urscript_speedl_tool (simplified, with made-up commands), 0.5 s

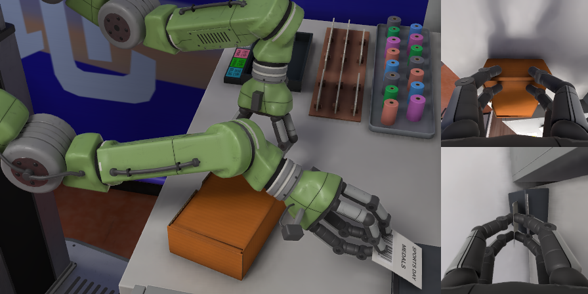R 227 681 614, 84 42 -34, -39 91 16, 0, tips 18 -6 146, 18 4 145, -18 5 145, -18 -6 146. L 63 731 862, -10 96 -27, 89 -3 -46, 44, tips 18 30 147, 18 -30 147, -18 -30 147, -18 30 147. Base. Camera 805, 0 63 77, 100 1 0

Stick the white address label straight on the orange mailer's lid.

right: speedl(in_tool([0.003, 0.003, -0.019, 0.00, 0.00, 0.00]), a=5)
right: rq_move(255)
right: set_thumb([0.000, 0.008, -0.006])
right: set_index([0.000, -0.010, -0.010])
right: set_middle([0.000, -0.008, -0.008])
right: set_ring([0.000, 0.007, -0.009])
left: speedl(in_tool([0.000, 0.000, 0.000, 0.00, 0.00, 0.00]), a=5)
left: rq_move(166)
left: set_thumb([0.000, 0.000, 0.000])
left: set_index([0.000, 0.000, 0.000])
left: set_middle([0.000, 0.000, 0.000])
left: set_ring([0.000, 0.000, 0.000])
set_base([0.000, 0.000, 0.000])
